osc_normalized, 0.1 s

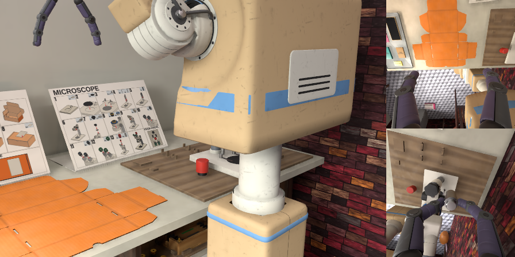R 415 -345 307, 1 -1 -100, 15 -99 1, 21, tips 0 -18 145, 0 20 146. L 351 290 438, 0 0 -100, 0 -100 0, 126, tips 0 75 146, 0 -74 147. Base. Camera -500 713 452, 70 -68 -24, -70 -72 1

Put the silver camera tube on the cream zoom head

[-0.111, 0.069, 0.062, 0.000, 0.005, 0.189, 0.90, 0.000, 0.000, 0.000, 0.000, 0.000, 0.000, 0.000, 0.000, 0.000, 0.000, 0.000, 0.000, -1.00, 0.000, 0.000, 0.000, 0.000, 0.000, 0.000, 0.000, 0.000, 0.000]
